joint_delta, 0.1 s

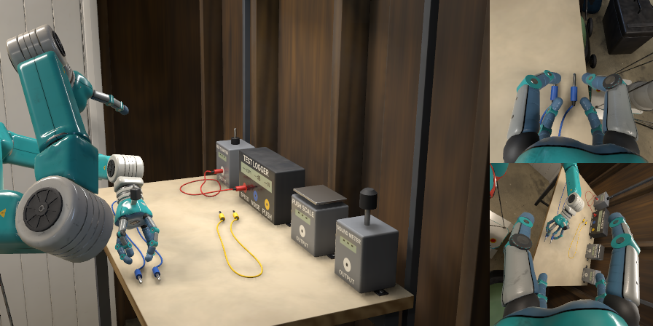R joints 84 55 -17 127 105 -82 104, 322 -81 396, 26 74 -62, 97 -18 18, 126, tips 0 -73 123, 72 0 123, 0 72 123, -72 0 123. L joints 49 50 -48 118 -98 59 -63, 413 74 53, 9 -69 -72, -64 -59 49, 46, tips 0 30 123, 30 0 123, 0 -29 123, -29 0 123. Torso joints 382. Base. Camera 375 -1260 632, 19 94 -27, 98 -20 0

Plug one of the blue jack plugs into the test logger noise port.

R500500500500500500500500 L498494495498493497500501t500500500i500500500m500499500r500500500
